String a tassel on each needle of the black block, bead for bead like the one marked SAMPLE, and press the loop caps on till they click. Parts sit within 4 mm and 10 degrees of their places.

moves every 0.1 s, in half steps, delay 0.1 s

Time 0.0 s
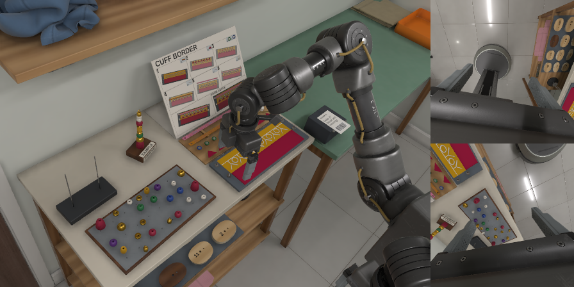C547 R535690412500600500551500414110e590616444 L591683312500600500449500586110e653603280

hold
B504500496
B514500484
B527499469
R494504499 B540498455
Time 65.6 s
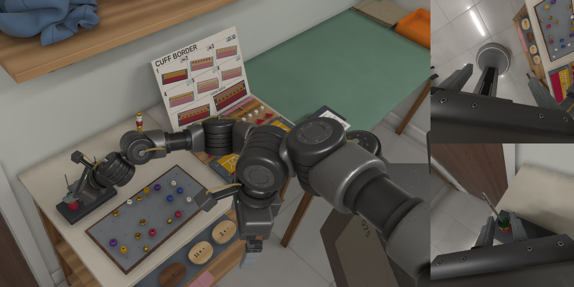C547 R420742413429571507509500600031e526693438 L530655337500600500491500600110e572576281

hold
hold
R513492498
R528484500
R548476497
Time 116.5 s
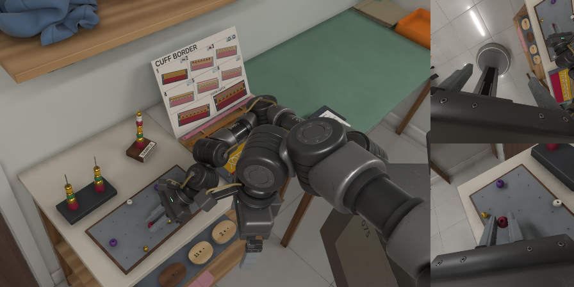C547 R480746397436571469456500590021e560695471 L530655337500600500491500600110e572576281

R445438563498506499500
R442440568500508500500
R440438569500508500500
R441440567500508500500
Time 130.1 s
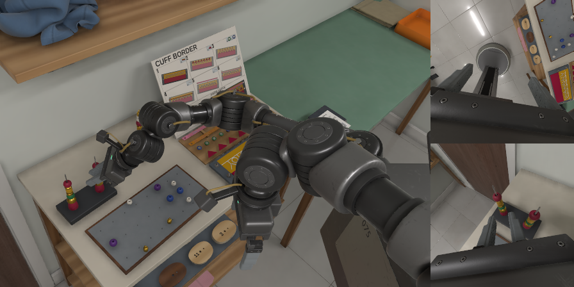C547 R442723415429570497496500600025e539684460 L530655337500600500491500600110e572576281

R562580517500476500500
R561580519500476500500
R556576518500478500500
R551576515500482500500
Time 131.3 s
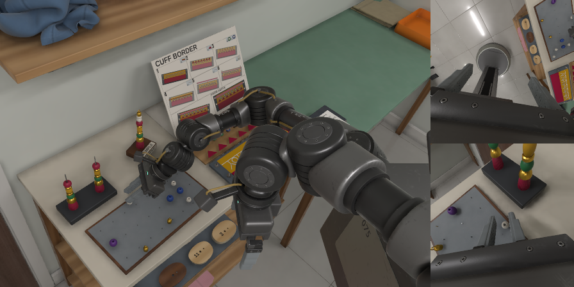C547 R461752421433571480472500596025e558692472 L530655337500600500491500600110e572576281

R500516500
R500528500
R500532500
R502528501
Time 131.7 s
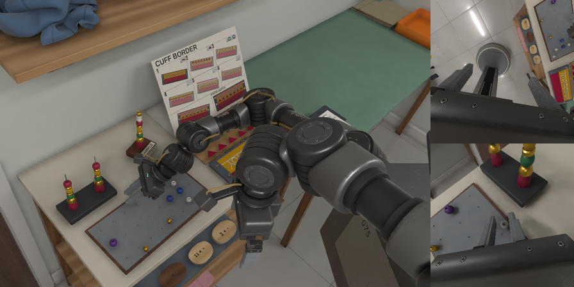C547 R461756421433571480472500596025e558694471 L530655337500600500491500600110e572576281

R503516499
R501506498
hold
R500498500502500501487
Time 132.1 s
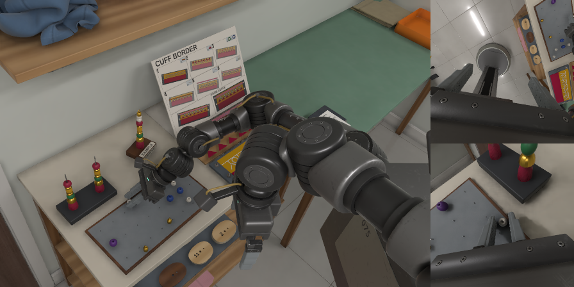C547 R461759421433571480472500596025e559695470 L530655337500600500491500600110e572576281

hold
R500500500
hold
hold
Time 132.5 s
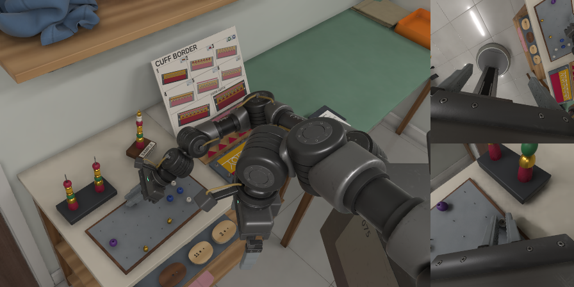C547 R461759421432571480472500596015e559695470 L530655337500600500491500600110e572576281

R500500500500500500495
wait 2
R500488500
R500470500
R498446503
R494428506
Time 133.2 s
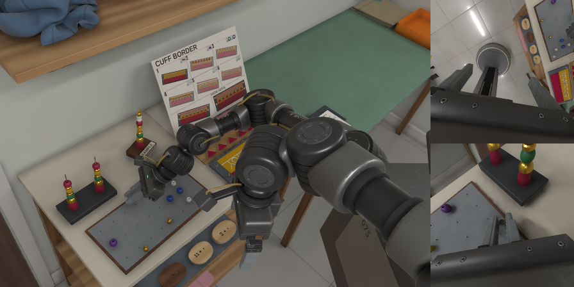C547 R461753421432571481472499596015e559692472 L530655337500600500491500600110e572576281

R484416512498498499500
R475414520
R468416528500498500500
R469418530
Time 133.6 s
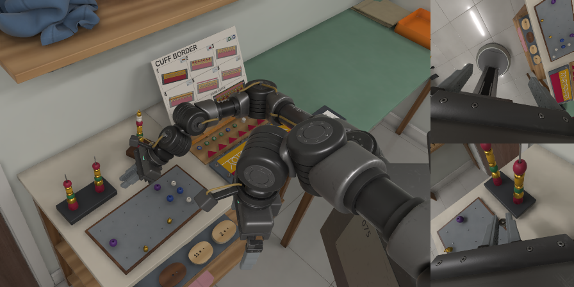C547 R456735425432571479471500596015e556684473 L530655337500600500491500600110e572576281

R467416529500498500500
R465418528
R460428521500498500500
R456442512
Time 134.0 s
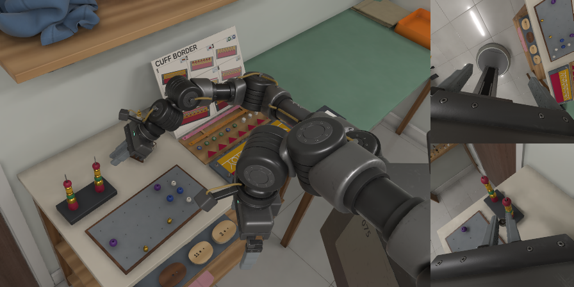C547 R449717431433571478469500595015e551677472 L530655337500600500491500600110e572576281

R460464502
R468482495
R482494495
hold
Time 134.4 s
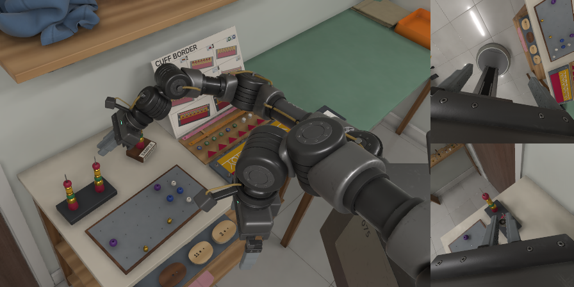C547 R442713431433571478469500595015e545675468 L530655337500600500491500600110e572576281

hold
hold
R488502497
R476504493
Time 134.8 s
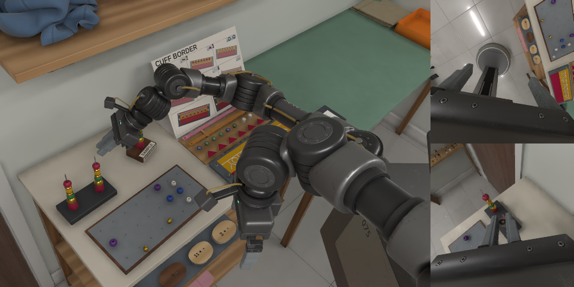C547 R441713431433571478469500595015e544675467 L530655337500600500491500600110e572576281

R474508490
R480512491
R491516495
R499520497
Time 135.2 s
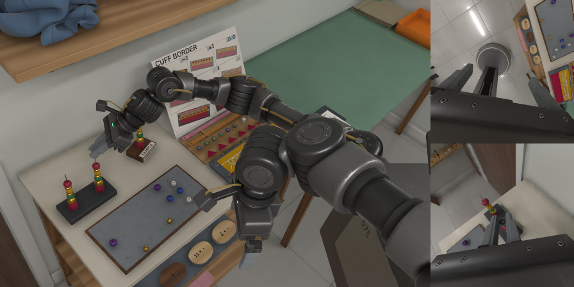C547 R437715429433571478469500595015e541676464 L530655337500600500491500600110e572576281

R502528501
R499536502
R500532500
R500522500500500500510
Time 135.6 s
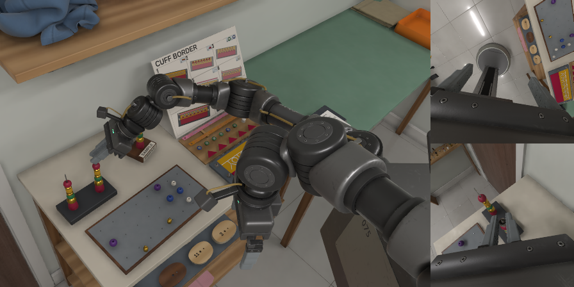C547 R437722430433571478469500595015e541680464 L530655337500600500491500600110e572576281

R502510501
R501502498
hold
R500500500
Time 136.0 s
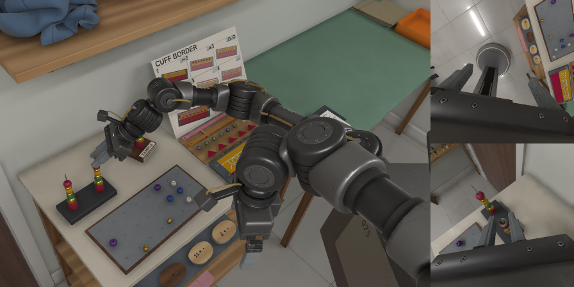C547 R437723430433571478469500595025e542680464 L530655337500600500491500600110e572576281

hold
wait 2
R516494504
R535488511
R557474517
